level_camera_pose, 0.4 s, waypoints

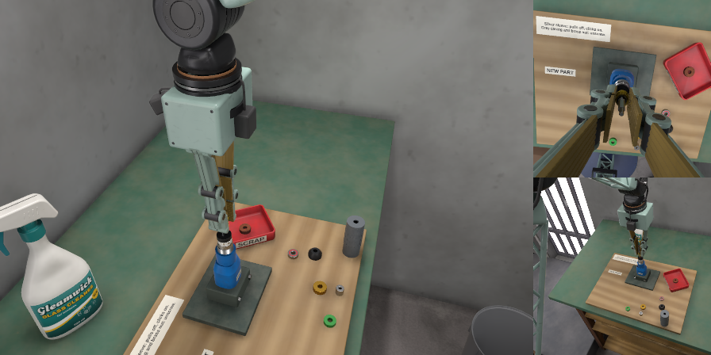R -77 492 525, 0 100 0, 33 0 95, 17. Camera 727, 0 62 78, 100 0 0
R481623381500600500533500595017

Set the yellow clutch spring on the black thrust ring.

R481627381500600500533500595012
